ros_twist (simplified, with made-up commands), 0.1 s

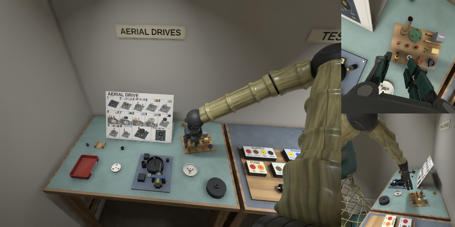R 625 -428 911, 20 -11 -97, -41 -91 2, 42. Base. Head -28 39. Camera 126 -41 1633, 69 -36 -63, -46 -89 0

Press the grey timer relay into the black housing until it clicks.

twist: {linear: {x: 0.105, y: -0.238, z: -0.012}, angular: {x: 0.17, y: 0.35, z: 0.05}}
gripper: {position: 0.042}
cmd_vel: {linear: {x: 0.000, y: 0.000}, angular: {z: 0.00}}
head: {pan: 0.00, tilt: 0.00}
